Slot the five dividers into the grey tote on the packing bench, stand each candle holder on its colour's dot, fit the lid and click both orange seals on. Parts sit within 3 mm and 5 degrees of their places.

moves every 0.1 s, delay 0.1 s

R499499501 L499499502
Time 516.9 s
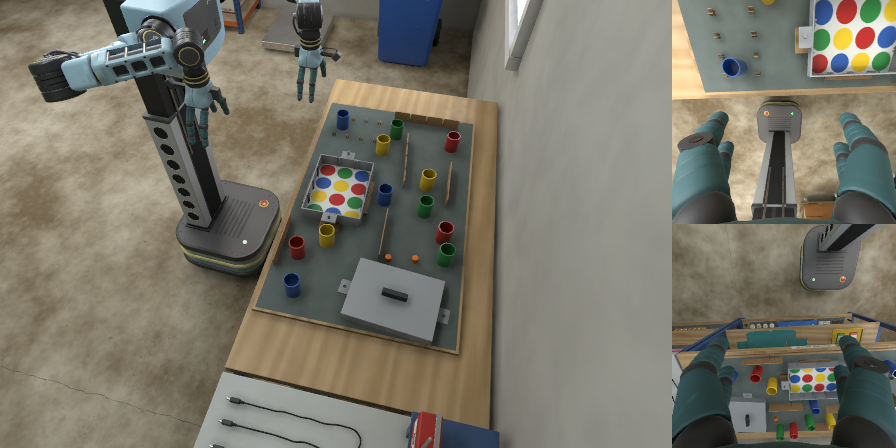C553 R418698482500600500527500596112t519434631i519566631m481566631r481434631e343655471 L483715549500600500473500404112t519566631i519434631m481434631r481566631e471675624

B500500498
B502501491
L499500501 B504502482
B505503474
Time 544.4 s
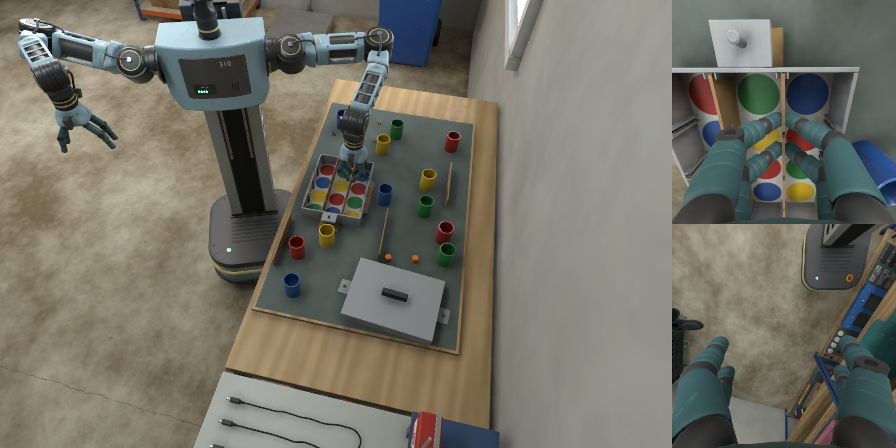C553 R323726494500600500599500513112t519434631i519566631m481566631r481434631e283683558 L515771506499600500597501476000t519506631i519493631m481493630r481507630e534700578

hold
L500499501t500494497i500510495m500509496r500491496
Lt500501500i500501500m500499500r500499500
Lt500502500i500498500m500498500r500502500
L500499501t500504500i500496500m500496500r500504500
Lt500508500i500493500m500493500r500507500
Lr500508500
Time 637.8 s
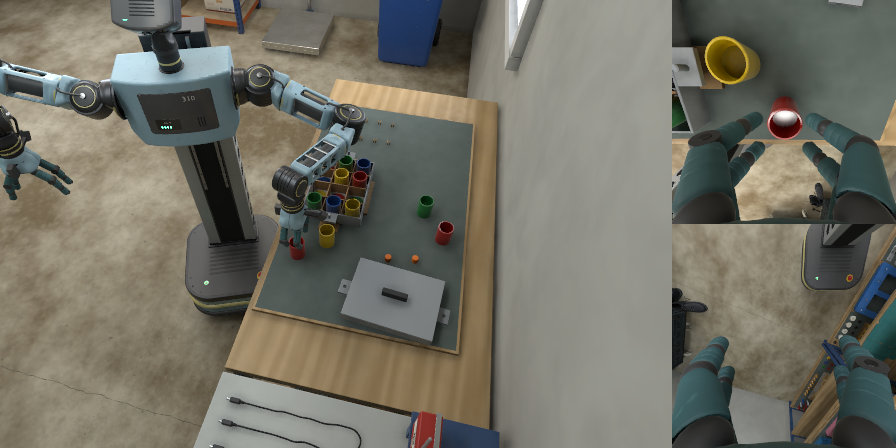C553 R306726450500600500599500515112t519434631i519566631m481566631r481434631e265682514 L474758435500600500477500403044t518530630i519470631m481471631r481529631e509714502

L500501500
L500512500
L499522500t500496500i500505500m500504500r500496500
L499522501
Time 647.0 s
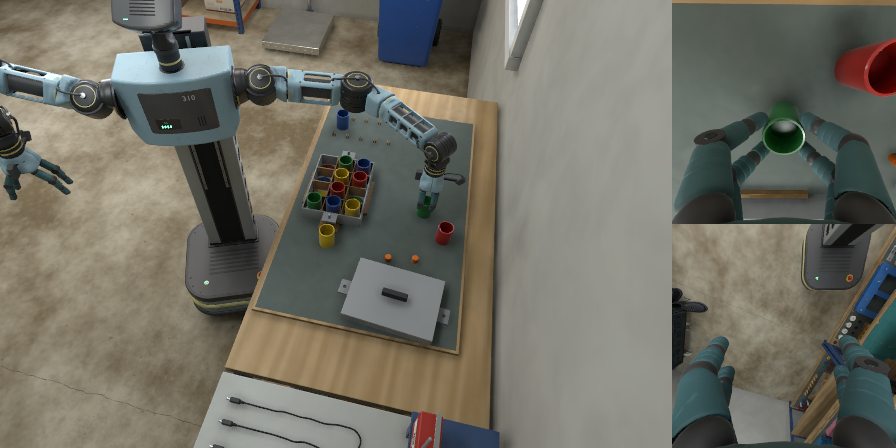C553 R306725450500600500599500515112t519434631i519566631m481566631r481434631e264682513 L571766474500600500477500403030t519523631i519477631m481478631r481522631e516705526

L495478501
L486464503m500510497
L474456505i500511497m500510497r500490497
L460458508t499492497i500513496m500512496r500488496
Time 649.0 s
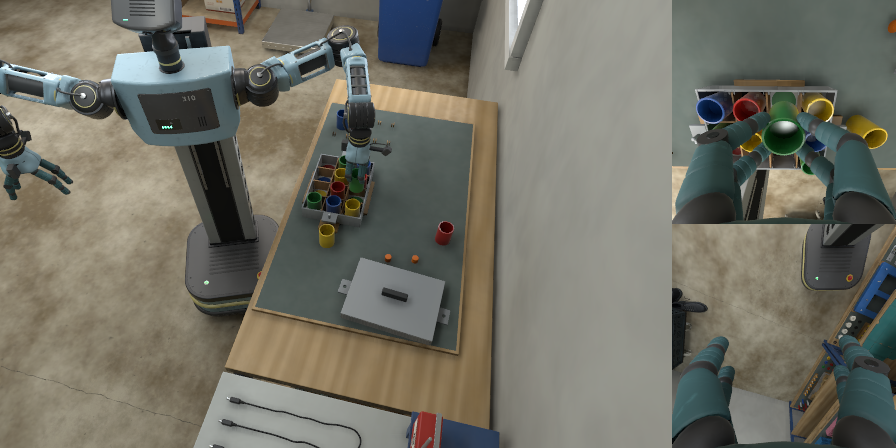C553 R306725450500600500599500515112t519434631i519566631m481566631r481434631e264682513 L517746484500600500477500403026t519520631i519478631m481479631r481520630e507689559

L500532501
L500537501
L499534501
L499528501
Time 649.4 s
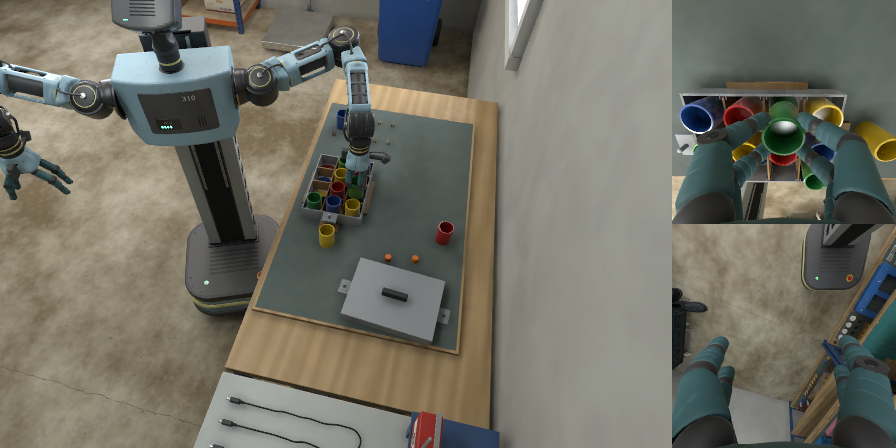C553 R306725450500600500599500515112t519434631i519566631m481566631r481434631e264682513 L518756484500600500477500403026t519520631i519478631m481479631r481520630e508689558

L499519501
L499511501t500493498i500511497m500511497r500490497
Lt500498499i500504499m500504499r500497499
Lt500501500i500499500m500499500r500501500
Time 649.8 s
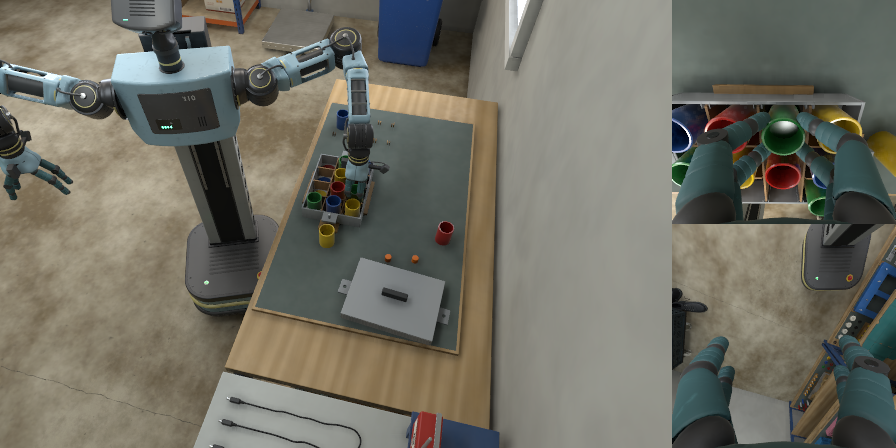C553 R306725450500600500599500515112t519434631i519566631m481566631r481434631e264682513 L517765484500600500477500403026t519520631i519478631m481479631r481520631e509689557

L500499501t500503500i500497500m500497500r500503500
Lt500505500i500495500m500495500r500504500
Lt500504500
Lr500503500
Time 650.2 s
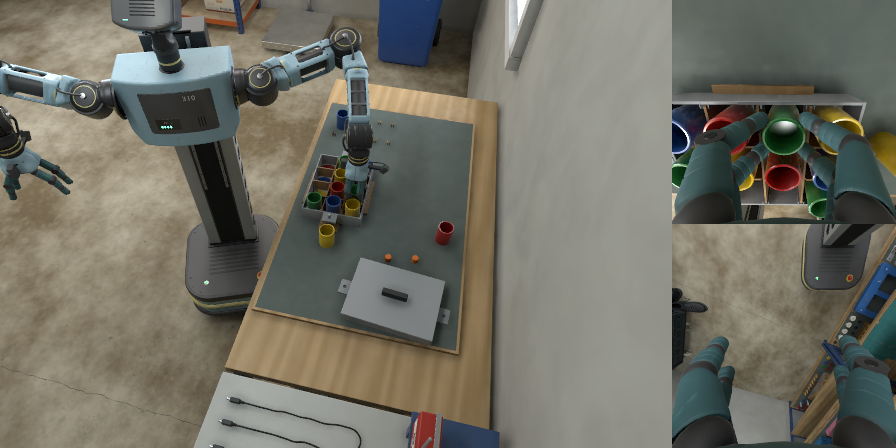C553 R306726450500600500599500515112t519434631i519566631m481566631r481434631e264682513 L517765484500600500477500403034t519525631i519474631m481476631r481524631e509689557

Li500499500
L500498501t500501500m500499500r500502500
L500490501m500499500
L503481501e498502505
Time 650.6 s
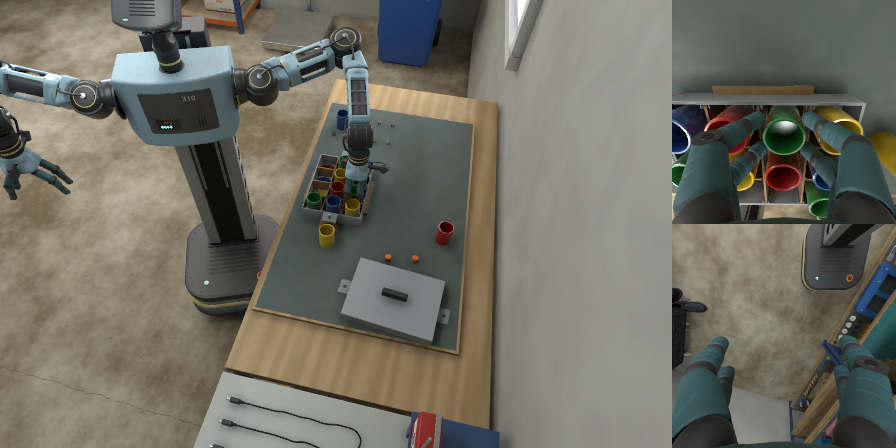C553 R306726450500600500599500515112t519434631i519566631m481566631r481434631e264682513 L518764484500600500477500403038t519527631i519473631m481474631r481526631e509689557

L518475503m500499500r500501500
L534475507t500503500i500497500m500497500r500503500
L549481509r500503500
L557489510
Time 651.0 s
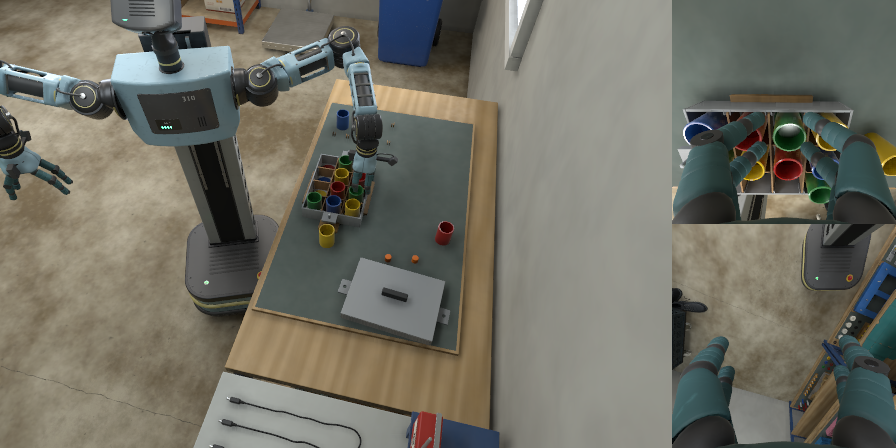C553 R306726450500600500599500515112t519434631i519566631m481566631r481434631e264682513 L525756485500600500477500403040t519528631i519472631m481472631r481528631e508689558

L560495510
L561498511
L561500511
L561500511
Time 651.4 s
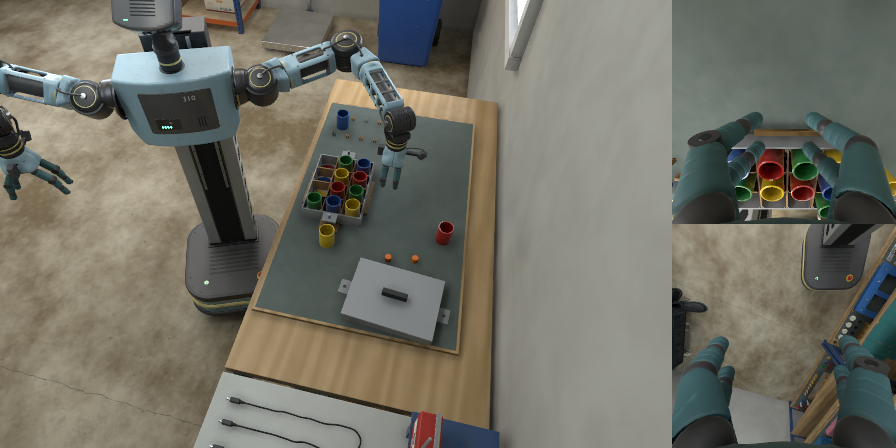C553 R306725450500600500599500515112t519434631i519566631m481566631r481434631e264682513 L546754488499600500477500403043t519530631i519470631m481471631r481529631e510690555

L560501511
L560501511
L559503510
L555506509
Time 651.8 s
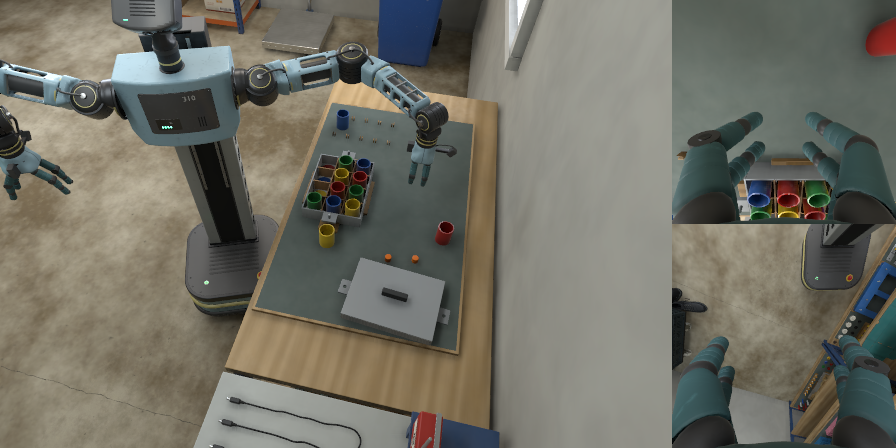C553 R306725450500600500599500515112t519434631i519566631m481566631r481434631e264682513 L568754491499600500477499403044t519530631i519470631m481471631r481529631e513694546

L541510508
L527512506
L514509503
hold
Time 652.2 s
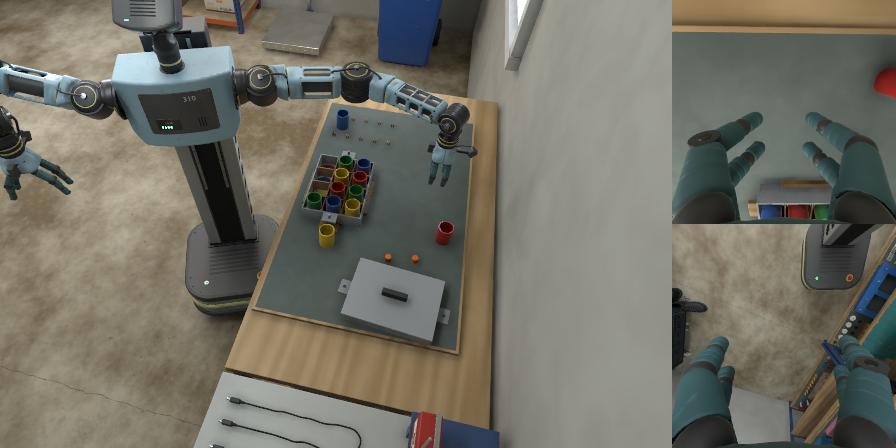C553 R306725450500600500599500515112t519434631i519566631m481566631r481434631e264682513 L582758493499600500477499403044t519530631i519470631m481471631r481529631e516701533

hold
hold
L499499501
B501500500
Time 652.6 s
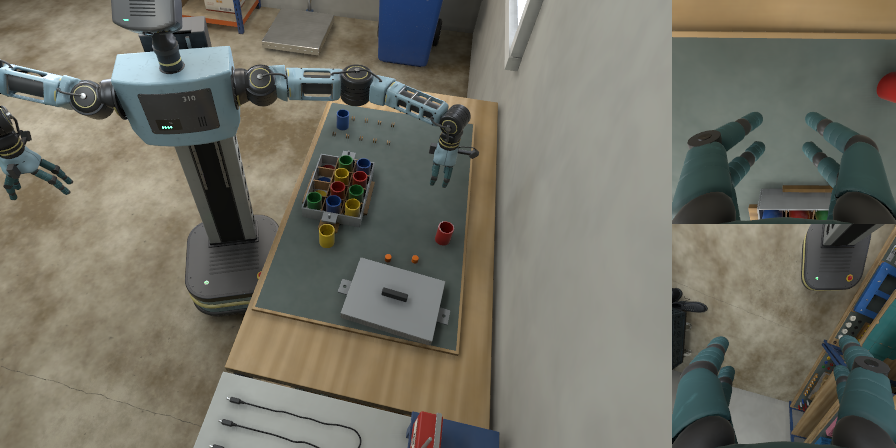C553 R306725450500600500599500515112t519434631i519566631m481566631r481434631e264682513 L582758493500600500477500403044t519530631i519470631m481471631r481529631e516702531

B507499500
B519497500
B532495501
B543493501
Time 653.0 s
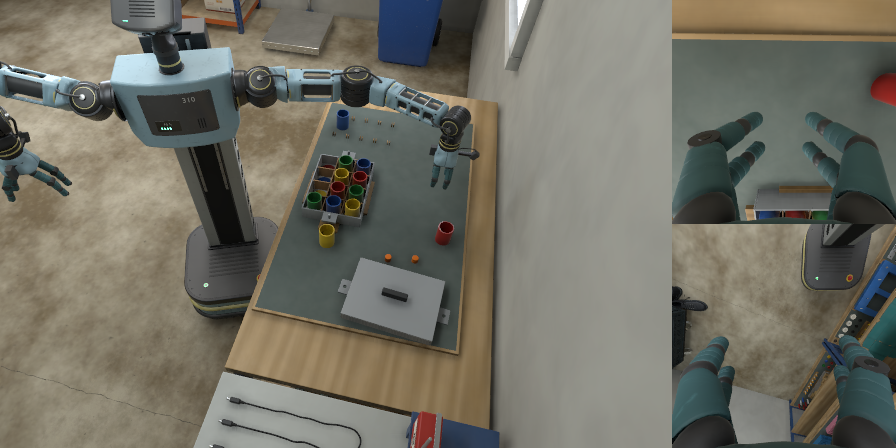C553 R306725447500600499599500515112t519434631i519566631m481566631r481434631e264682510 L582758490500600499477499403044t519530631i519470631m481471631r481529631e516702528

B551492501
B555492501
B555492501
B551492501
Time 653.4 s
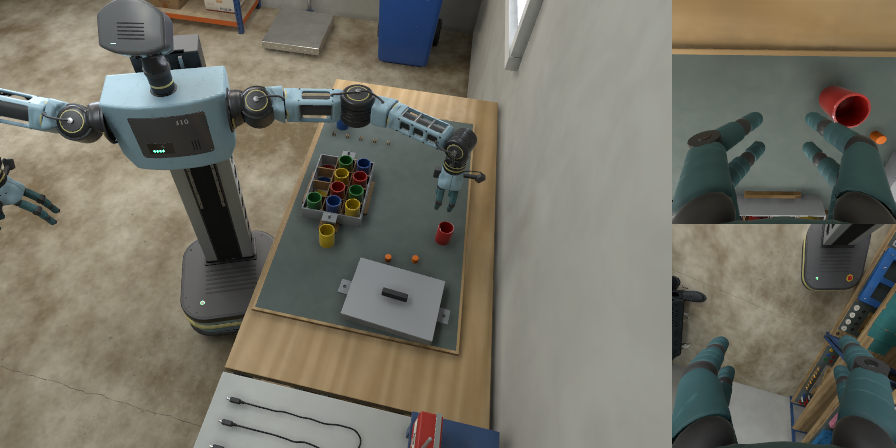C553 R306726422500600500599500515112t519434631i519566631m481566631r481434631e265682488 L583758466500600500478500403044t519530631i519470631m481471631r481529631e516702507

B543493501
B533495501
B521497500
hold
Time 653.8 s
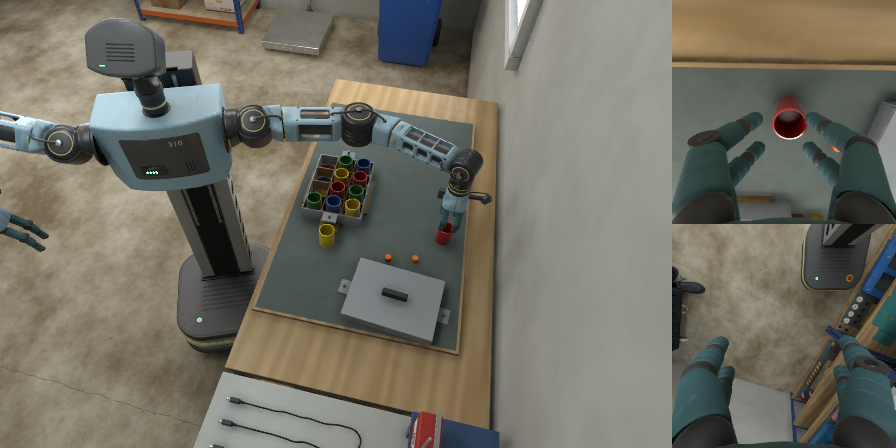C553 R306726403500600501599500516112t519434631i519566631m481566631r481434631e265682467 L583758448500600500478500402044t519530631i519470631m481471631r481529631e516702487

hold
L499501503 B500500500
L498511502
L497522499500500500500t500496500i500505500m500504500r500496500
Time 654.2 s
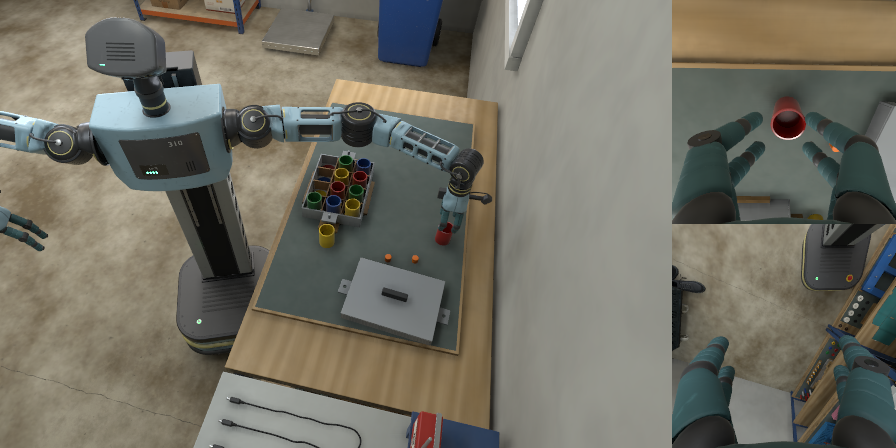C553 R306725405500600500599500516112t519434631i519566631m481566631r481434631e265682467 L583759449500600500478500402044t519530631i519470631m481471631r481529631e516702486

L498522499
L499513502t500496500m500505500r500496500
L499505502t500496500i500505500m500504500r500496500
Lt500496500i500505500m500504500r500496500
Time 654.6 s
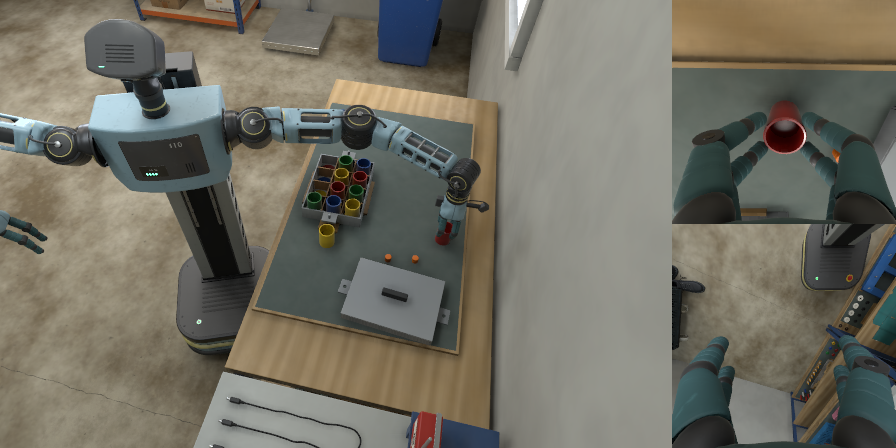C553 R307725403500600500599500516112t519434631i519566631m481566631r481434631e265682466 L582765449500600500478500402035t519526631i519474631m481475631r481526631e516703486

Lt500501500m500504500r500496500
Li500504500m500504500r500496500
Li500499500m500504500r500501500
Lt500497500i500504499m500503499r500497499
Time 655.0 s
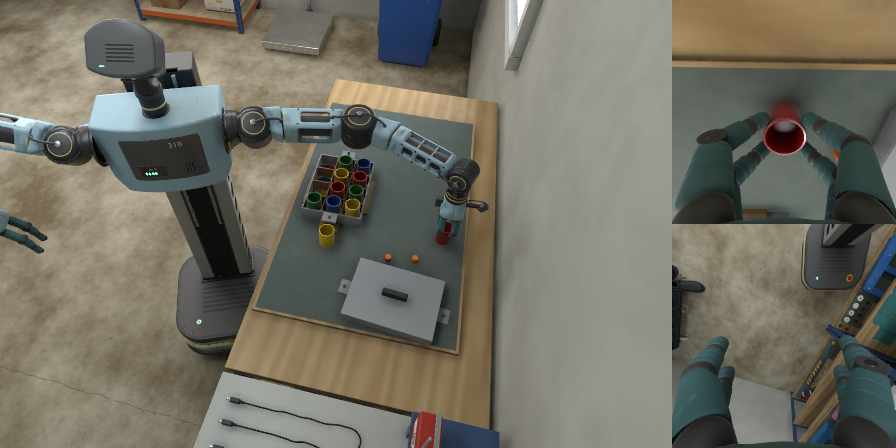C553 R306726403500600500599500516112t519434631i519566631m481566631r481434631e265682466 L582766449500600500478500402032t519526631i519478631m481478631r481523631e516703486

Lt500492498i500510497m500509497r500490497
Lt500488497i500516495m500515495r500483495
L499496501t500493498i500511497m500510497r500488497
L497486502500501500500
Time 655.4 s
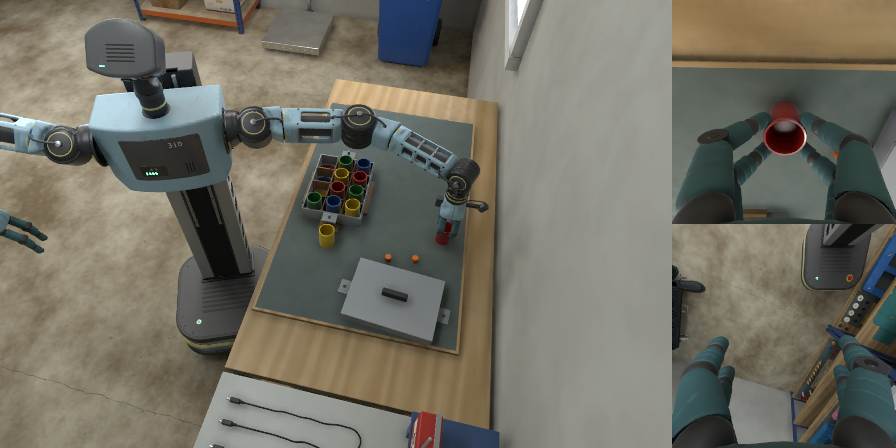C553 R307725403500600500599500516112t519434631i519566631m481566631r481434631e265682466 L582766449500600500478500402028t519522630i519479631m481480630r481522631e516703486

L493473503500503500500
L481460506500507500500
L468455510499511500500i500512497m500510497
L454460515500516500500t499493498i500513495m500512496r500487496
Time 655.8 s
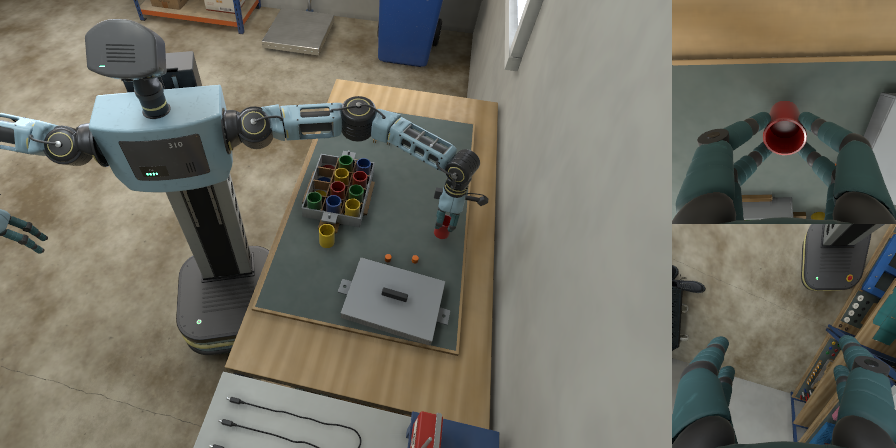C553 R307725403500600500599500516112t519434631i519566631m481566631r481434631e265682466 L577754450500600500471500404028t519523630i519479631m481480631r481522631e515697495

L444470519500520500500t499492498i500515495m500514495r500485495e479470556
L438482520500522501500t499491498i500516495m500515495r500484495
L435491521500522502500
L434497520500523502500
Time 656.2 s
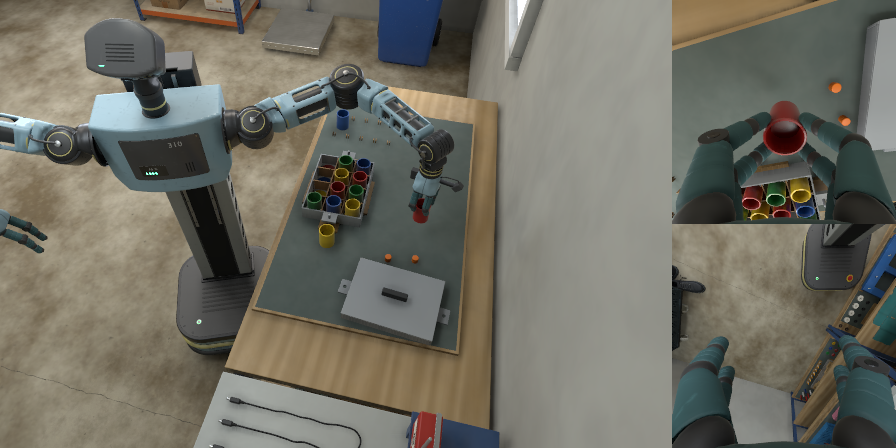C553 R306725404500600500599500516112t519434631i519566631m481566631r481434631e265682466 L558746457502600500448501415027t519523630i519479631m481480630r481522631e506686514

L435499520500523502500
L437500519500523502500
L442499518500521502500e469495533
L453500514500517502500
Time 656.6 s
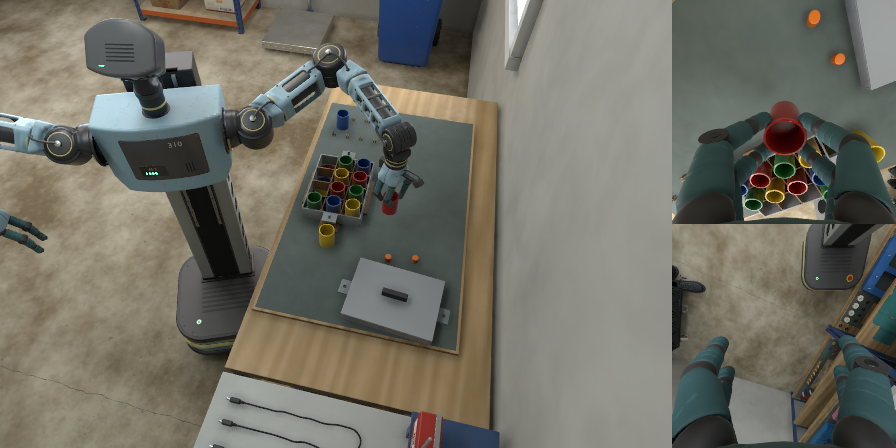C553 R306725404500600500599500516112t519434631i519566631m481566631r481434631e265682466 L536746464501600500427501432027t519523631i519479631m481480630r481522631e495682528

L467500510500512502500
L482500506
hold
hold
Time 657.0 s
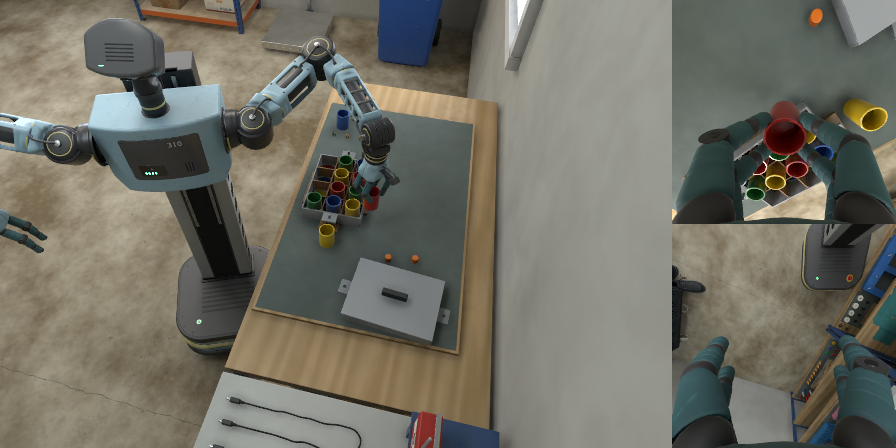C553 R306725404500600500599500516112t519434631i519566631m481566631r481434631e265682466 L528746466500600500420500440027t519523631i519479631m481480630r481522631e491682532

hold
hold
B500499501
B503497508
